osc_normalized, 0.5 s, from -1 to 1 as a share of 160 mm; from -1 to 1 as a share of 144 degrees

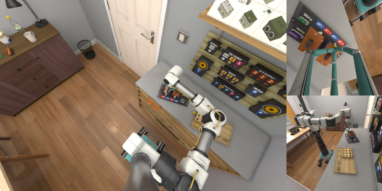R 546 153 103, 1 0 -100, -48 87 0, 0, tips 0 -6 198, 6 2 198, -5 3 198. Base. Camera 49 34 1045, 31 26 -92, 63 -77 0

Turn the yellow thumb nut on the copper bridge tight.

[0.001, -0.001, 0.003, 0.002, -0.001, -0.437, 0.96, 0.000, -0.022, 0.008, 0.029, 0.013, 0.013, -0.025, 0.019, 0.013, 0.000, 0.000, 0.000]
